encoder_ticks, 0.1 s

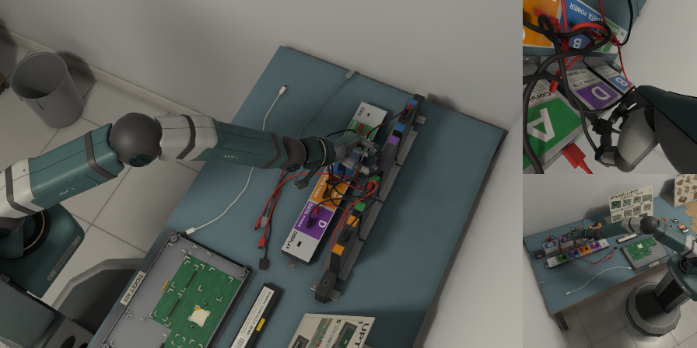R joints 46 63 69 -20 -91, 607 -608 172, 9 -95 -29, 96 17 -24, 10, tips 16 28 108, 18 63 108, 6 44 67. Torso joints 686. Base. Camera -45 -765 1431, 35 28 -89, 50 -87 -7
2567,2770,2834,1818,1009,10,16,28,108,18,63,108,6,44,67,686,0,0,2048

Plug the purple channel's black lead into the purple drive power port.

2566,2772,2831,1818,1011,0,18,33,106,18,59,106,6,44,68,686,0,0,2048
